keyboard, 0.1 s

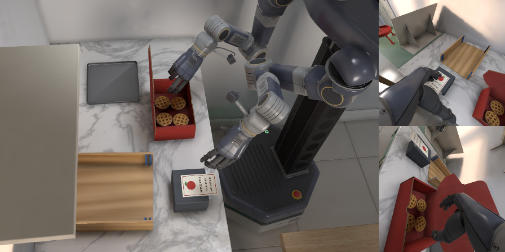R 29 1167 926, -42 90 10, -42 -10 -90, 62, tips 15 8 124, 24 85 125, 6 86 125, -10 40 66, -22 39 60. L 142 1105 646, -34 84 41, 47 -23 85, 96, tips 15 12 123, 21 -106 124, 4 -106 125, -13 -107 122, -28 -104 102. Base. Camera 1321, 5 84 54, 100 -6 0

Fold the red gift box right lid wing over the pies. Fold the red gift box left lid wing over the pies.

R> d1 r4 w13 k3 e2 l2
